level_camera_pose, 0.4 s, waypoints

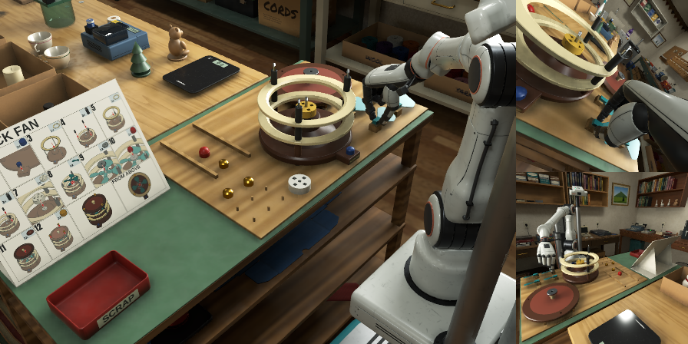R 312 836 1289, 2 99 13, -67 -8 74, 1, tips 19 50 177, 23 82 179, 10 63 97, -15 59 86, -30 57 78. Base. Camera 883, -2 62 78, 100 3 0
R578709572502599513433492574001t500500500i500500500m500500500r500500500l500500500 B500500500

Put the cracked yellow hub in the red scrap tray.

R578709572502599512432492573007t500494500i499505500l501500499
